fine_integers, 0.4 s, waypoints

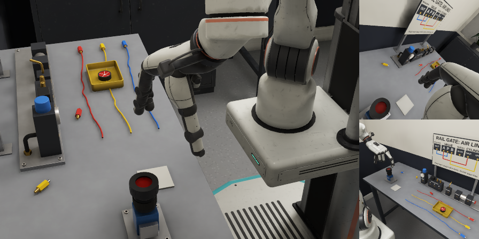R 462 277 219, 1 0 -100, 33 -94 0, 136, tips 21 -16 175, 34 148 177, 9 149 178, -14 58 93, -30 55 84. Camera 677 1017 786, -25 -77 -59, -95 30 0
46157,27719,21948,-30937,-5273,-110,13630,2101,-1564,17518,3373,14837,17715,935,14924,17824,-1378,5755,9341,-3026,5548,8441

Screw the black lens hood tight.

done
